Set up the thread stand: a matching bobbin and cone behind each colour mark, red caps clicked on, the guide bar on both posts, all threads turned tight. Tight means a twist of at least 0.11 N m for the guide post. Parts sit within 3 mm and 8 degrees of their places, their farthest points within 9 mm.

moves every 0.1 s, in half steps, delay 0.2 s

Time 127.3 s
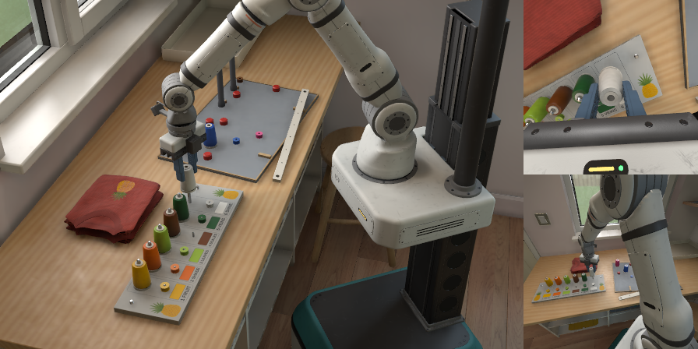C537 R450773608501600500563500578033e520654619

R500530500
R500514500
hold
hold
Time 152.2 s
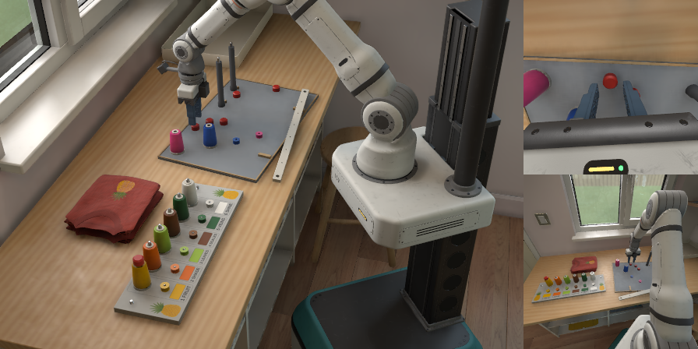C537 R447785695500600500528500596035e511667662

R498534500
R498520500
R500508498
hold
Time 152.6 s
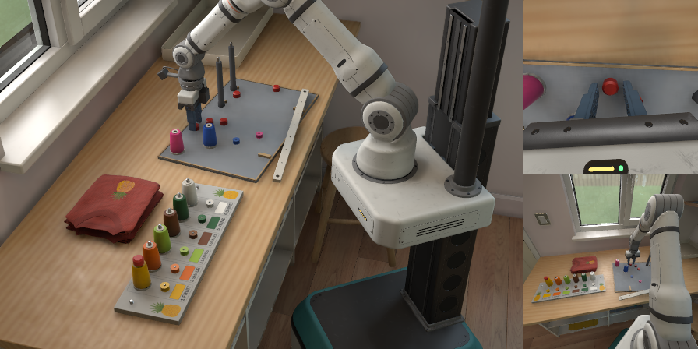C537 R447791695500600500528500596035e508670663

R500500500
R500498500500500500485
R500500500
hold
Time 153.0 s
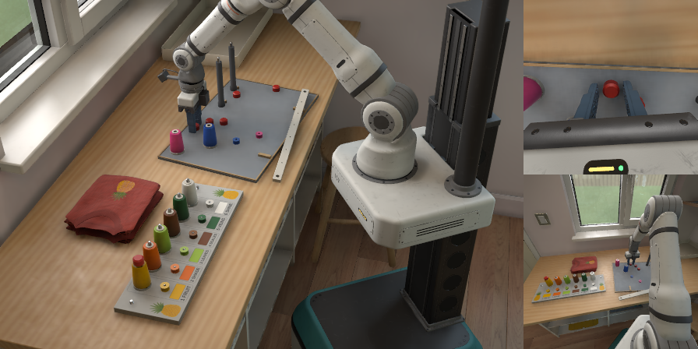C537 R447791695500600500528500596035e508670663

hold
hold
hold
R500500500500500500495
hold
R500502500
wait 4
R500472496
R501440486
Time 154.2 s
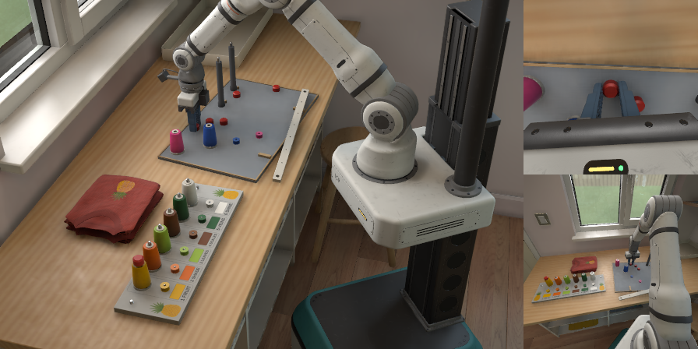C537 R447791695500600500528500596023e508670663

R501416458
R501418432
R499436410
R498454396
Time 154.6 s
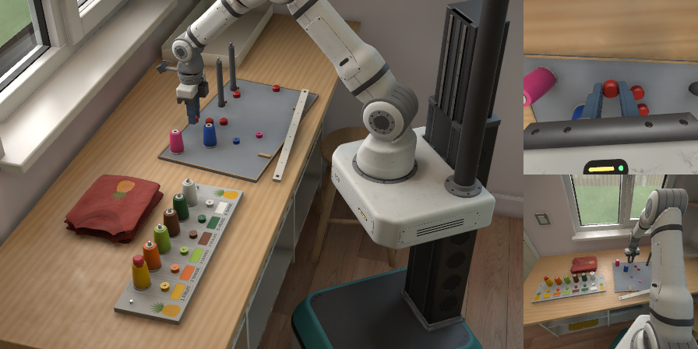C537 R447779689500600500528500596023e514662656

R496468387
R494474385
R493482383
R488486385
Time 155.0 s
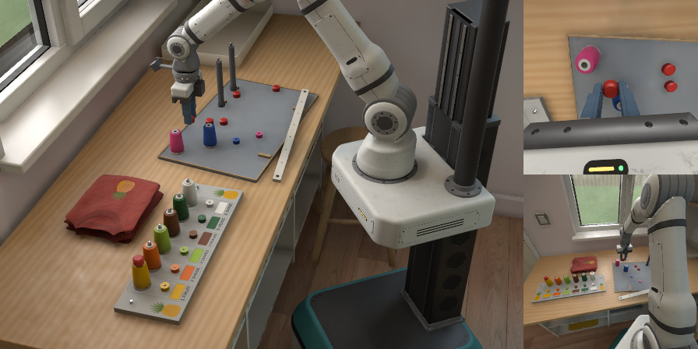C537 R447770668500600500528500596023e518655644

R487490383
R487490383
R487492383
R486494385
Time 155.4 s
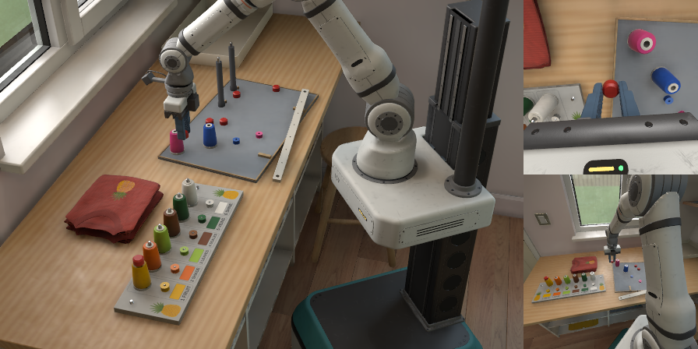C537 R444767643500600500528500596023e519654633

R486496385
R487496383
R487492383
R486490385
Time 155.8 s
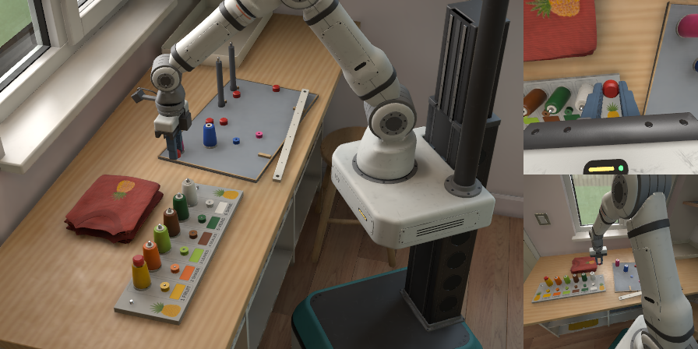C537 R442766619500600501528499596023e517655623

R486490385
R486492385
R487492383
R487492383
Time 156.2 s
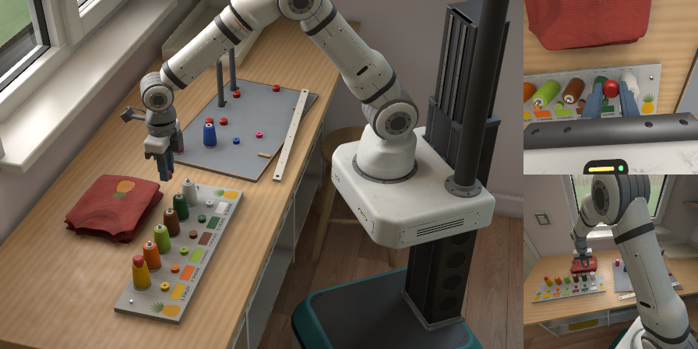C537 R439764595500600501528499596023e515657612

R489496383
R490504385
R490512391
R491520401
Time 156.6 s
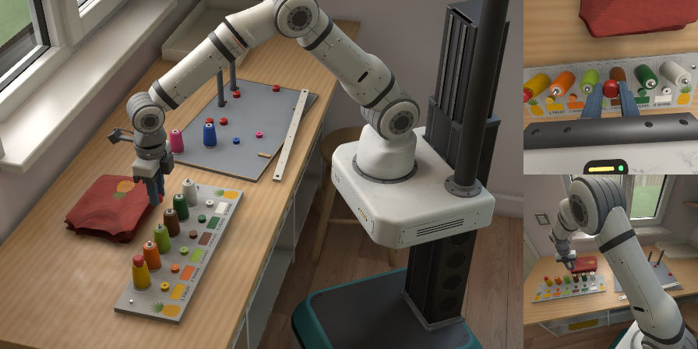C537 R436763571500600501528499596023e512663601

R496522423
R498522448
R498512474
hold
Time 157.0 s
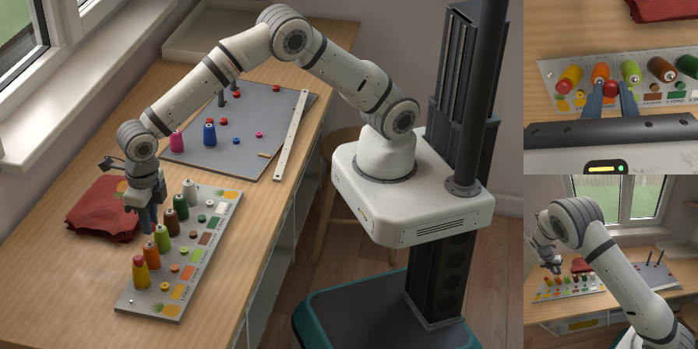C537 R435767552500600501527499596023e509670592

hold
hold
hold
R500506500
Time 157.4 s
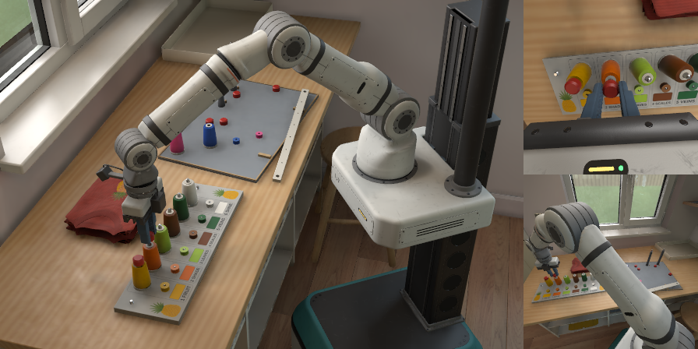C537 R434768550500600500527500596023e508671591

R500514500
R500520500
R500520500
R500518500
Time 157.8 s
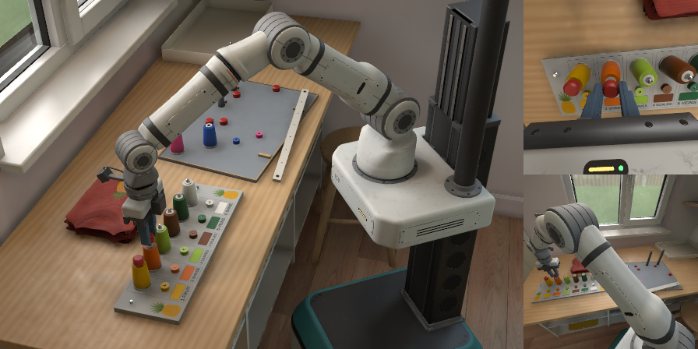C537 R434771550500600500527500596023e508672591

R500518500
R500506500
R502498500
hold
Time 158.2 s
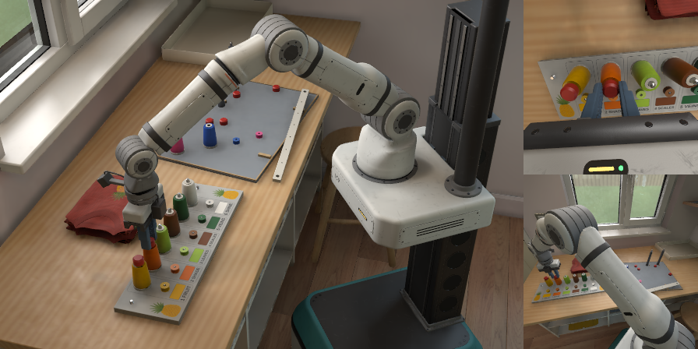C537 R434773550500600500527500596023e507673591

hold
R502496500500500500512
hold
hold
R500498500498500500500
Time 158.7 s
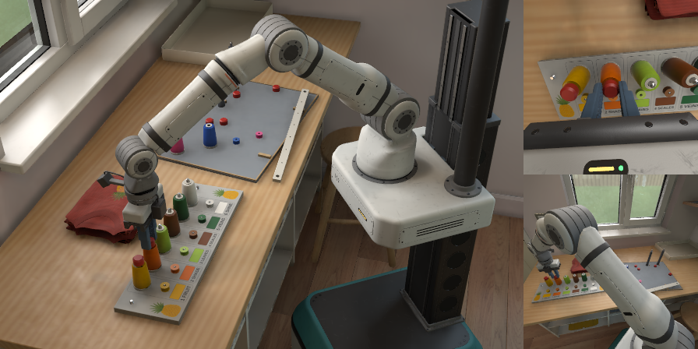C537 R434773550500600501527499596023e507673591

R498498500
R500486502
R501472510
R504462530
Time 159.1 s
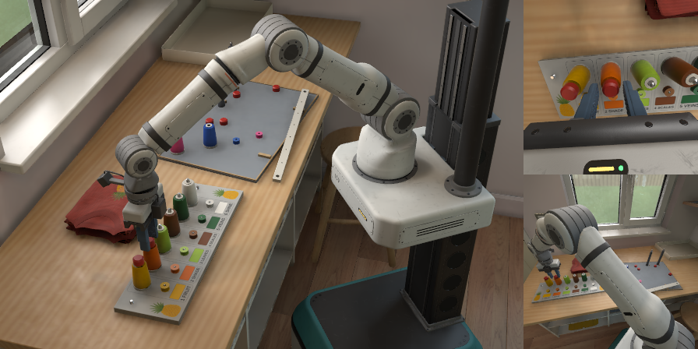C537 R434772550500600500527500596035e507672591

R506462555
R510470583
R512482603
R512494615
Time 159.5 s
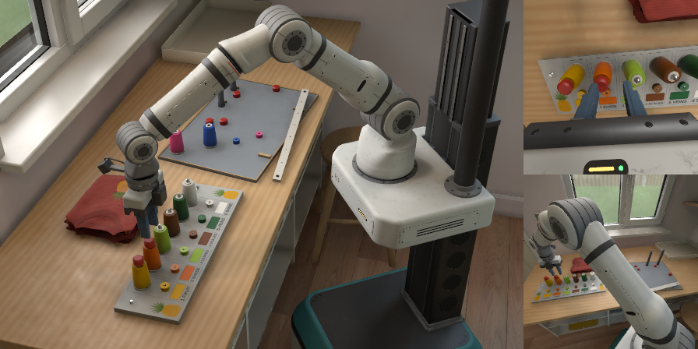C537 R435765558500600500527500596035e511666597

R513502617
R513506617
R513508619
R513508619
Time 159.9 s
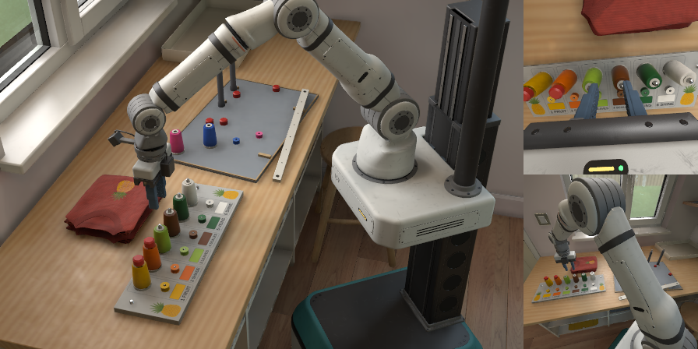C537 R438764582500600499527501596035e515659609

R513508617
R515508617
R513508617
R513508619
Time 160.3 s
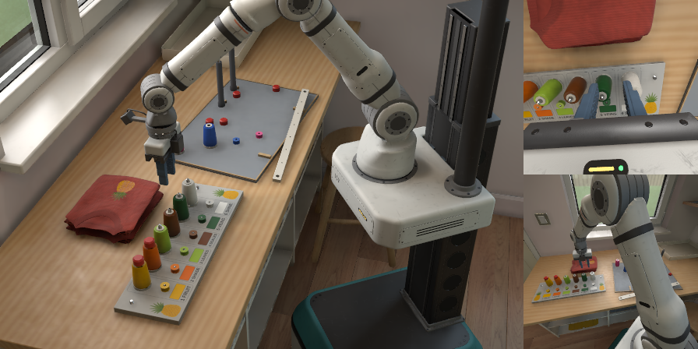C537 R440766606500600499527501596035e517655620

R513506617
R513504619
R513504619
R511506619
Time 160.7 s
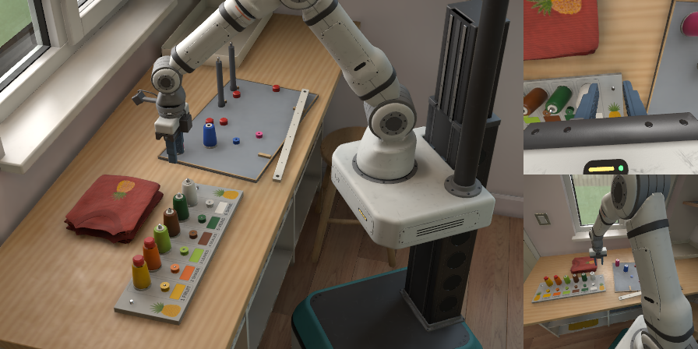C537 R443768630500600499527501596035e518654631

R509506617
R509506617
R511508617
R513514617
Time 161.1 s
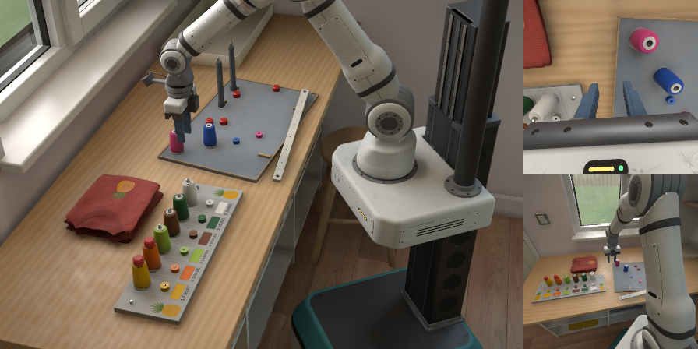C537 R445769655500600499527501596035e518655641

R516522615
R520532614
R526540606
R531546595
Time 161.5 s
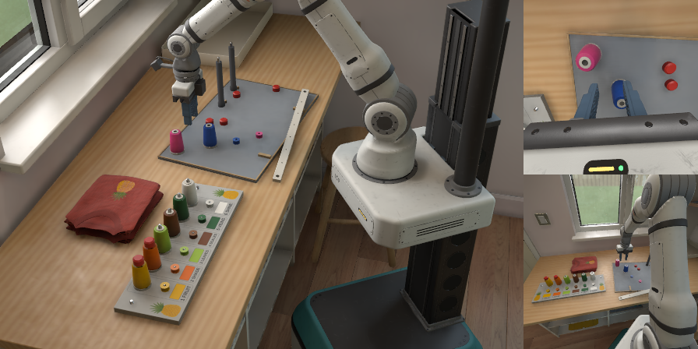C537 R448772679500600499527501596035e517659653

R534548581
R530542560
R523532540
R513518519
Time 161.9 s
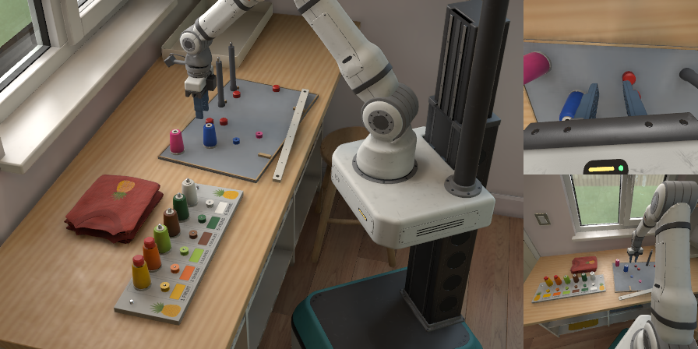C537 R455782698500600499527501596035e516664663

hold
hold
hold
hold
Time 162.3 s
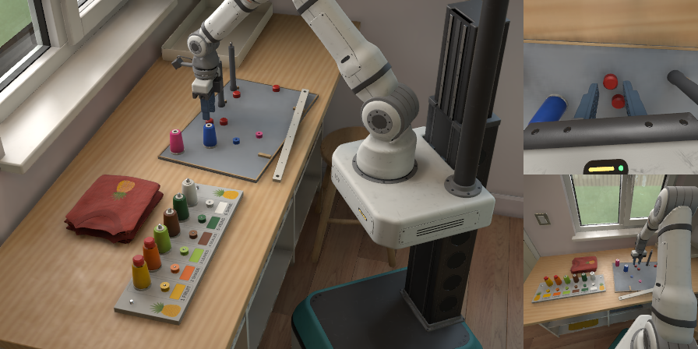C537 R457785702500600500527500596035e516665665

R502518500
R502536500
R500536500
R500520500
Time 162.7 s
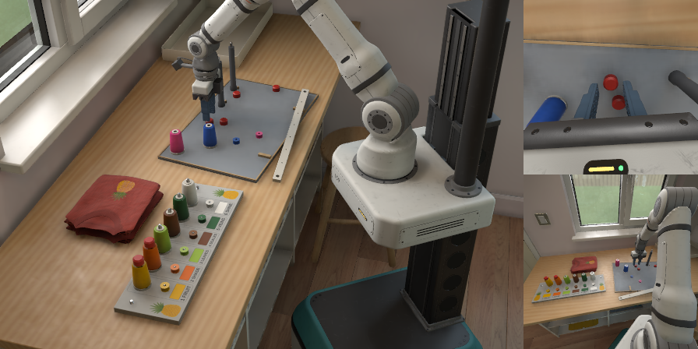C537 R457789702500600500527500596035e514666666

R500506500
hold
hold
R500500500500500500485
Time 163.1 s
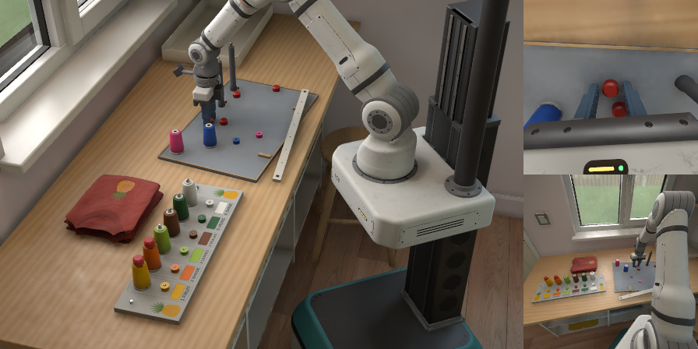C537 R457791702500600500527500596035e513668666

hold
R500502500
hold
hold
hold
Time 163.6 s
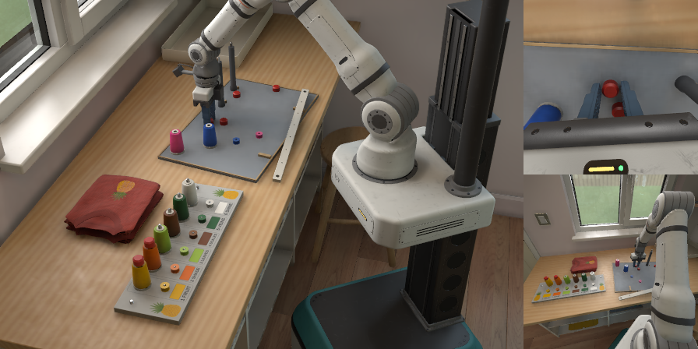C537 R457791702500600500527500596024e513668667

R500500498500500500495
hold
R500500500
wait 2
R498470496
R493440487502500500500
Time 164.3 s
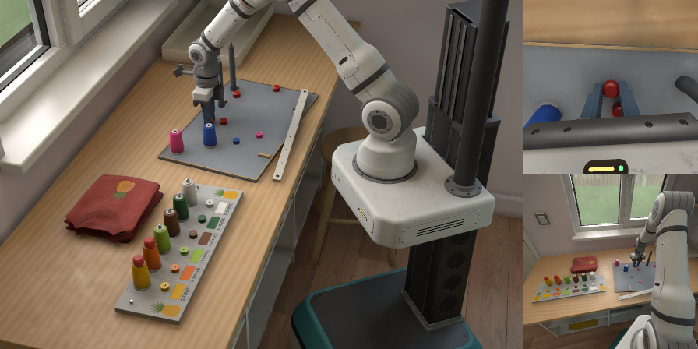C537 R457791702500600500527500596023e513668666

R483420465
R474424440
R466440419
R465456405
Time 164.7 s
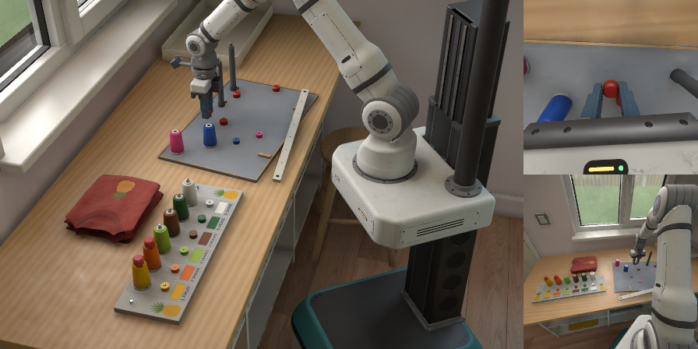C537 R455780697500600501528499596023e517661659

R467470397
R474476394
R482480390
R490484389
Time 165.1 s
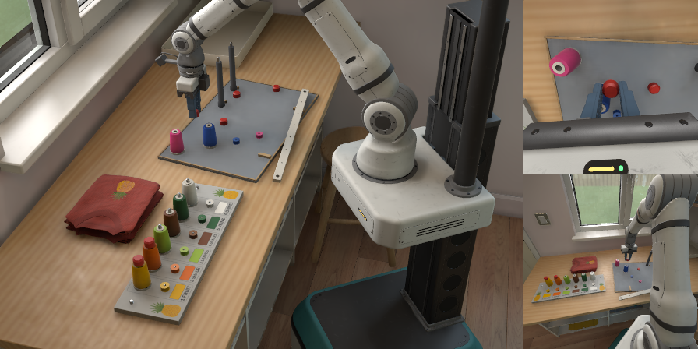C537 R448771677500600501527499596023e518657648

R494486387
R494488387
R492490387
R490492389
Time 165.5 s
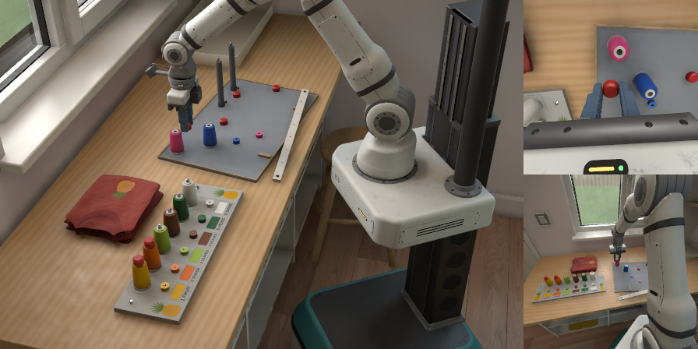C537 R446768654500600501527499596023e519654638

R490494389
R490494389
R488492387
R488492387
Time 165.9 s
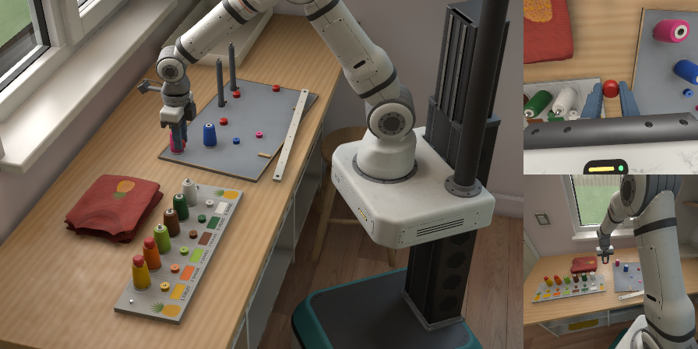C537 R444766631500600501527499596023e519653628

R490492387
R490490389
R490490389
R490492389
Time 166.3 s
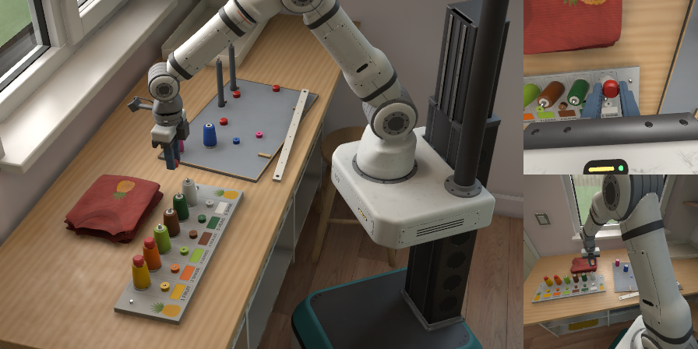C537 R442765607500600501527499596023e518655618

R492498387
R492502389
R494510395
R493518407
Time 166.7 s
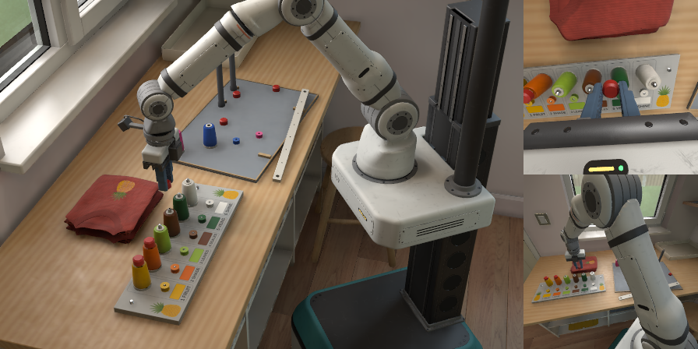C537 R440763584500600501527499596023e515659607

R497522428
R500520450
R500512474
hold
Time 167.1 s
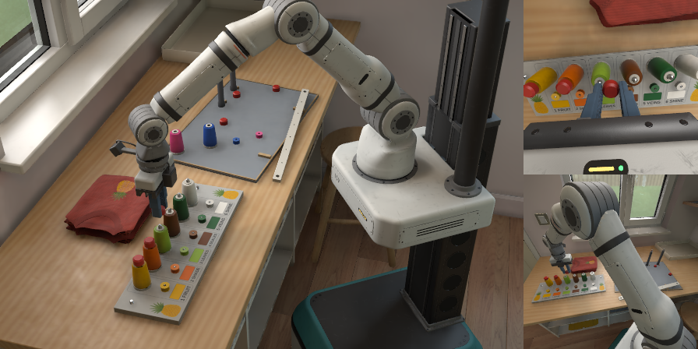C537 R439767567500600501527499596023e512664599

hold
hold
hold
hold
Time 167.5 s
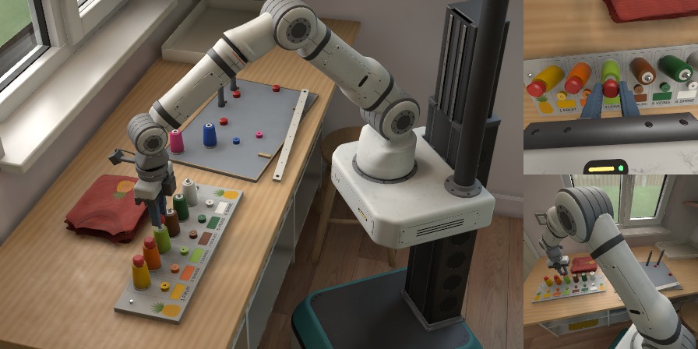C537 R439768565500600501527499596023e512664599

R498508500498498500500
R498516500
R498520502498500500500
R500518500
R500518500
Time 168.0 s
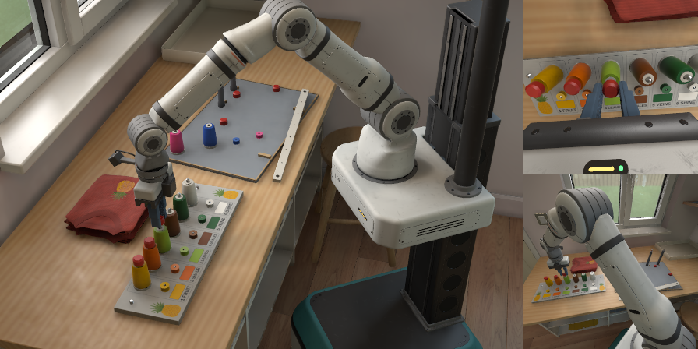C537 R438770565500600500527500596023e511665599

R500518500
R500506500
R500498500
hold
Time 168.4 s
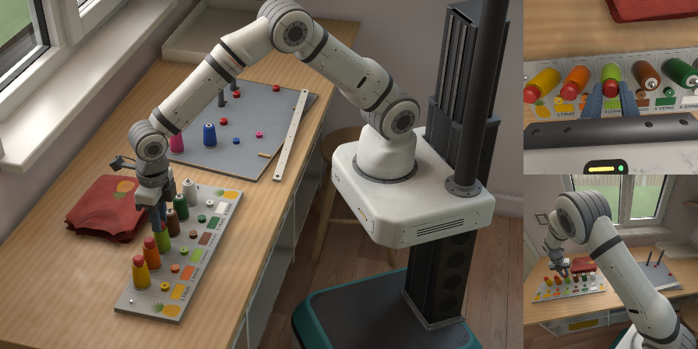C537 R438773565500600499527500596023e510666598

hold
R500498500500500500512
hold
hold
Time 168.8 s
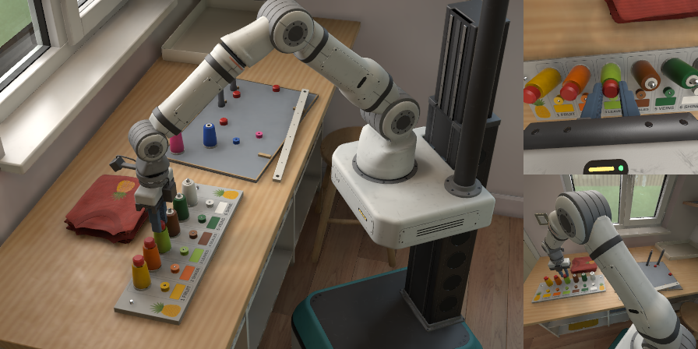C537 R438773565500600500527500596023e510666598

hold
hold
hold
R500492502
R502480504
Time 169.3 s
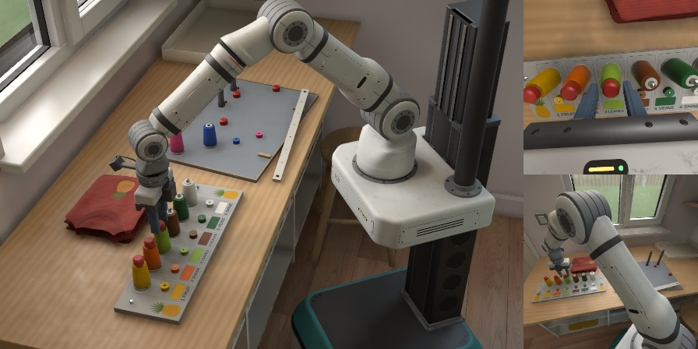C537 R438773565500600500527500596035e510666598

R505468514
R510460533
R514462557
R520474582
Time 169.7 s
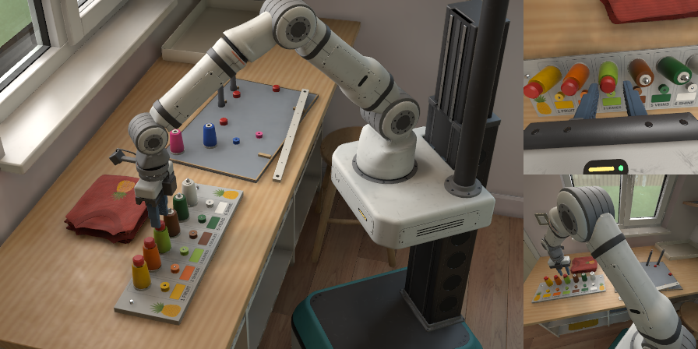C537 R439767568500600500527500596035e513662601

R525486598
R526494606
R526498608
R526502610
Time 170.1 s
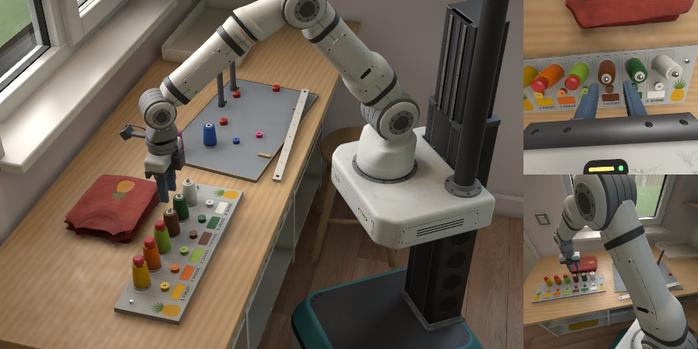C537 R444763587500600499527501596035e519655611

R526504610
R526506608
R526506608
R526506608
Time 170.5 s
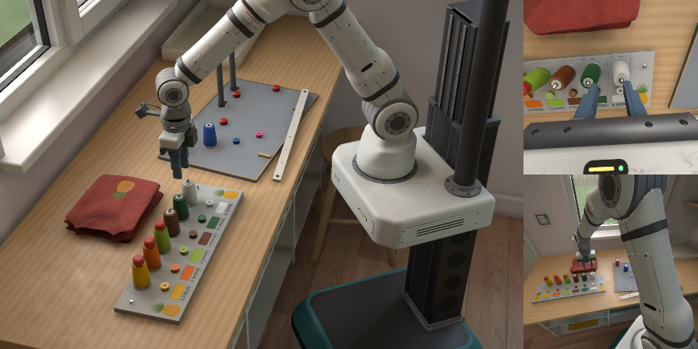C537 R449764609500600499527501596035e523651621

R526506608
R526506608
R526506608
R526504608
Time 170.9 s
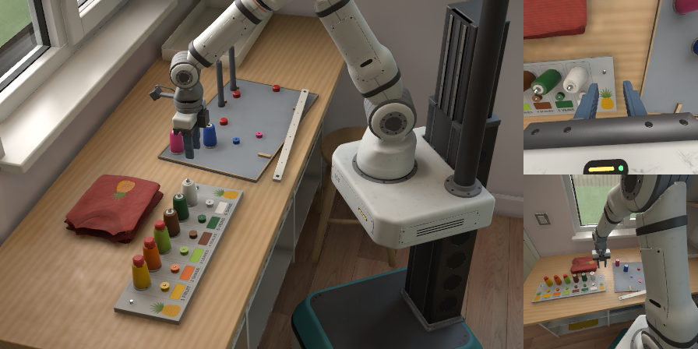C537 R454766632500600499527501596035e527649630

R528502608
R528500610
R528502610
R526504608
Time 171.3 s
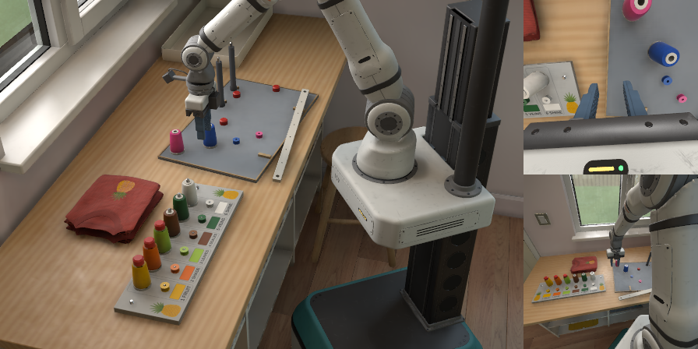C537 R460766654500600499527501596035e530648638

R524508606502502500500
R524516608
R520530606
R515542601
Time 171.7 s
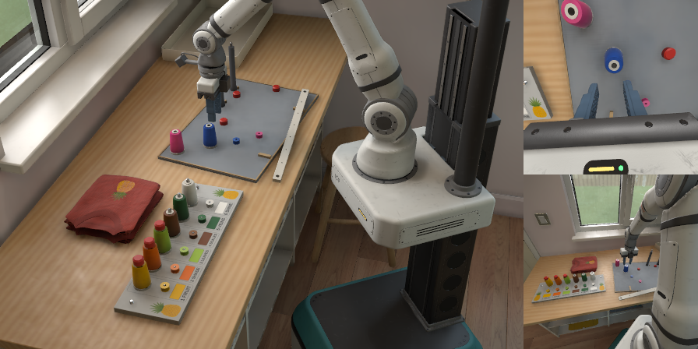C537 R465768676500600499528501596035e530649648

R509554589
R504560577
R500556560
R497544542
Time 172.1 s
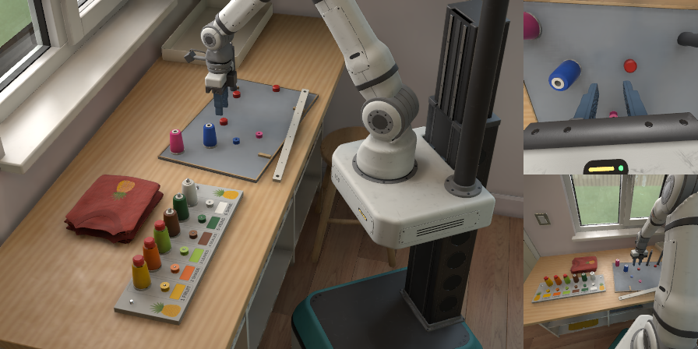C537 R468778695500600499528501596035e525656659

R498528524
R499512510
hold
hold
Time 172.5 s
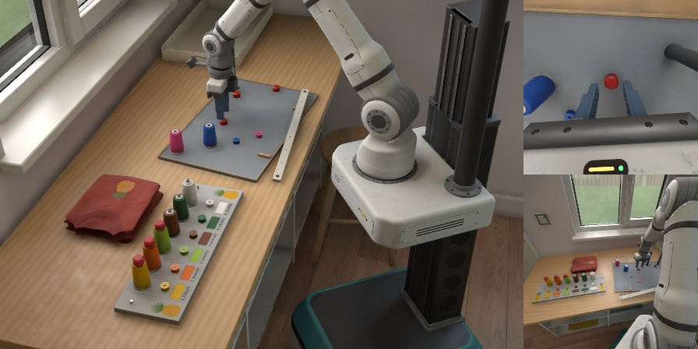C537 R467785702500600500528500596035e521660665

hold
hold
R502520498
R502538498500498498500
R500536498
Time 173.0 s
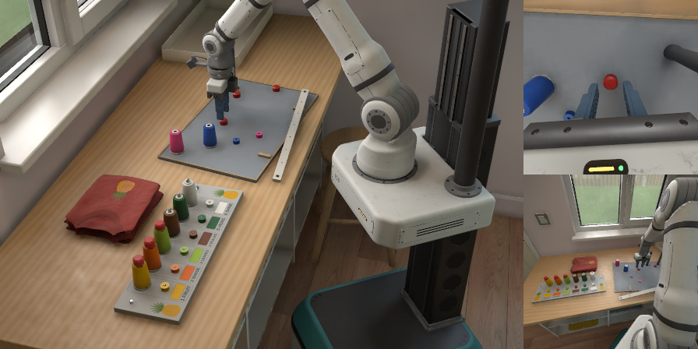C537 R467786701500600500528500596035e521661665

R500520500
hold
hold
hold
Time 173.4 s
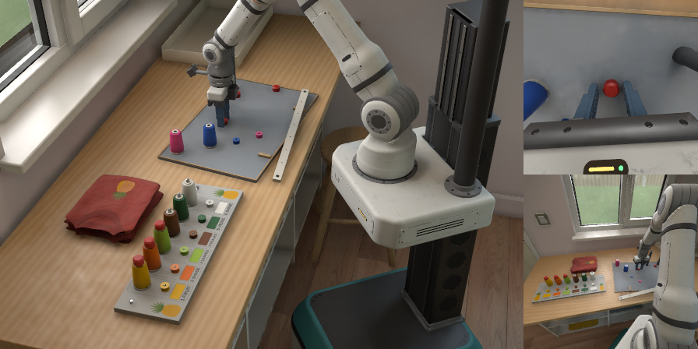C537 R467791701501600500527500596035e518663666

R500500500500500500485
hold
R500502500
hold
R500500500500500500494
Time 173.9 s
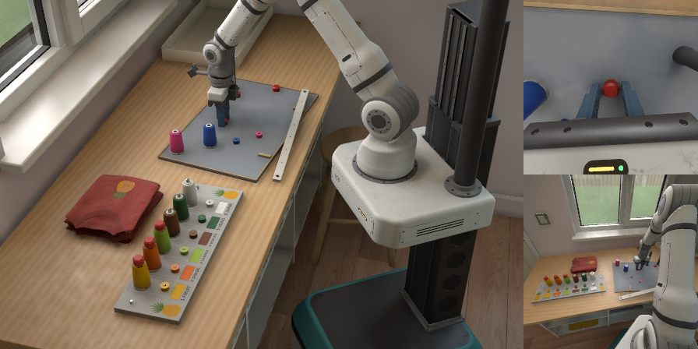C537 R467791701501600500527500596024e518663666

hold
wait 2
R498470496
R499440488
R496418468
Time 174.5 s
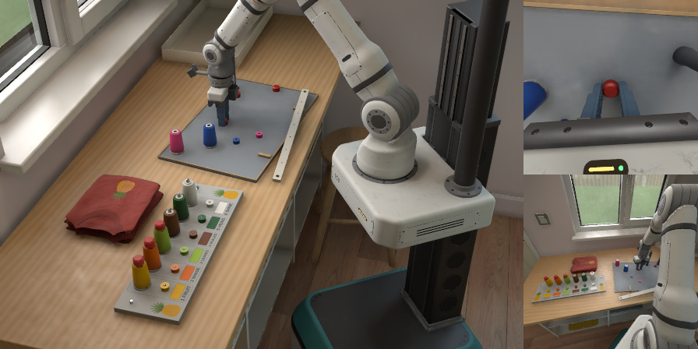C537 R467790701501600500527500596023e519663666

R492416445
R486428423500500500500
R485444407
R484460397
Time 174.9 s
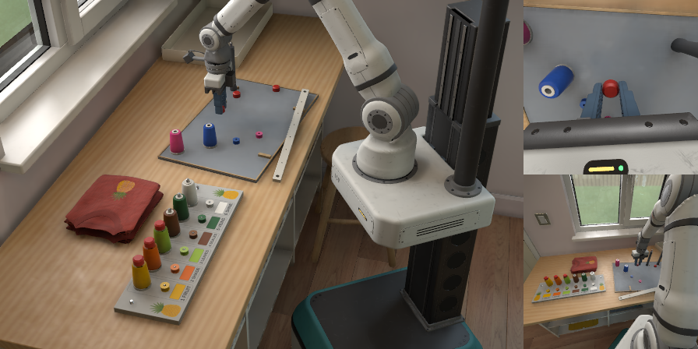C537 R466773691500600500527500596023e526654656

R480470394
R478480392
R476488390
R476492390
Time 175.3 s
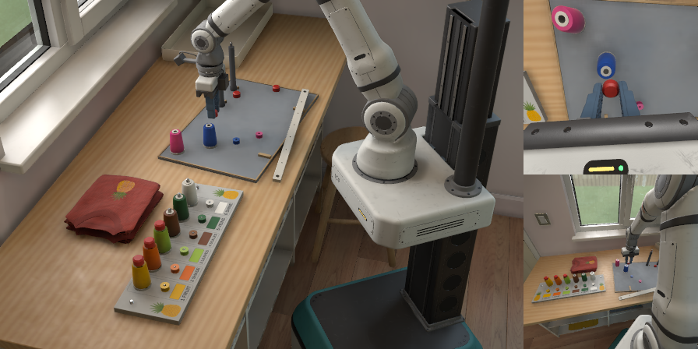C537 R462767669501600501527499596023e529649644

R476494390500502502500
R476496390
R476496390
R476494390
